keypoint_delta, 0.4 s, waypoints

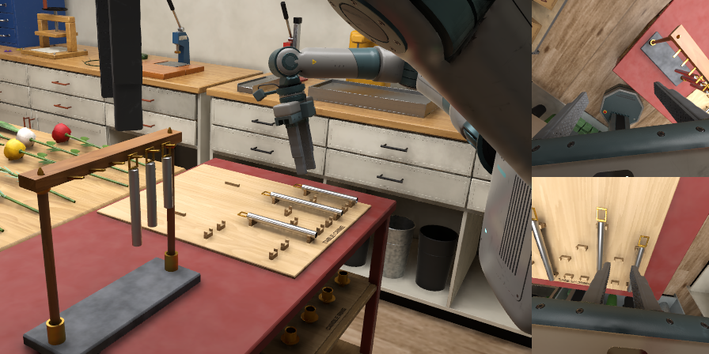R 119 452 1299, 24 96 -16, 50 1 87, 38. L -144 132 564, 0 100 0, -35 0 94, 128. Base. Camera 550, 2 35 94, 100 -5 0

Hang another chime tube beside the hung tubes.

R514537540523492491523490491 L500500500 B500500500
